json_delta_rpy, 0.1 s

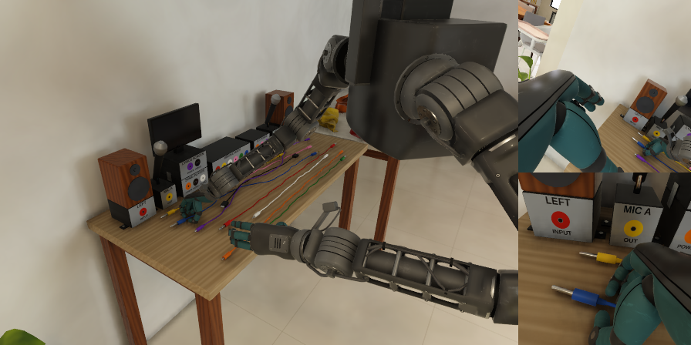R 548 -315 -3, 38 28 -88, 58 -82 -1, 11, tips 18 28 107, 18 66 108, 6 43 74, -10 40 66. L 348 100 247, 9 -89 -44, -99 -2 -15, 96, tips 15 12 123, 21 -106 124, 4 -106 125, -13 -107 122. Base. Camera 447 744 726, -14 -88 -46, -99 16 -1

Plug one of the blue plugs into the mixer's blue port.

{"right": {"position": {"x": 0.3, "y": -0.1, "z": -0.5}, "grip": 0.11}}
